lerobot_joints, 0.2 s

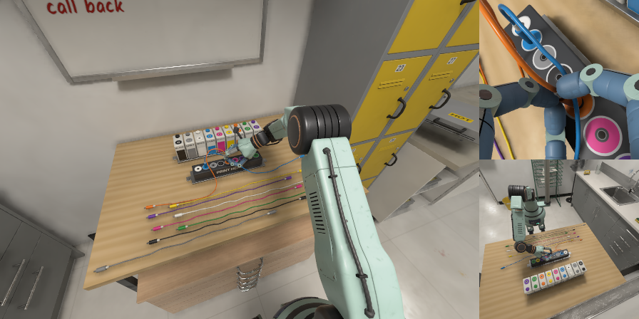R joints 14 48 77 63 67 25, 622 53 75, 21 78 -60, 34 -63 -70, 6, tips 0 -8 135, 17 -3 131, -8 1 130. Torso joints 292. Base. Camera 45 185 647, 68 -23 -70, -32 -95 0
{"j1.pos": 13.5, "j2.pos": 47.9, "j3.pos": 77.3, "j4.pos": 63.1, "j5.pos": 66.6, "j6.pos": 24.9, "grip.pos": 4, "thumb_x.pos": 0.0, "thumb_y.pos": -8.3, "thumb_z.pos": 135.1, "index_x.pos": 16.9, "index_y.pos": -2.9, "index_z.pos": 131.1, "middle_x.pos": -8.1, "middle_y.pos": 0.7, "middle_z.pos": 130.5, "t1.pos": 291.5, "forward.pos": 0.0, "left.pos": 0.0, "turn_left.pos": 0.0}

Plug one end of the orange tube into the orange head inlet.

{"j1.pos": 13.6, "j2.pos": 48.4, "j3.pos": 76.6, "j4.pos": 62.5, "j5.pos": 66.5, "j6.pos": 25.9, "grip.pos": 0, "thumb_x.pos": 0.0, "thumb_y.pos": 10.7, "thumb_z.pos": 121.1, "index_x.pos": -5.1, "index_y.pos": -2.9, "index_z.pos": 119.1, "middle_x.pos": 4.9, "middle_y.pos": -3.3, "middle_z.pos": 119.5, "t1.pos": 290.6, "forward.pos": 0.0, "left.pos": -0.1, "turn_left.pos": 0.0}
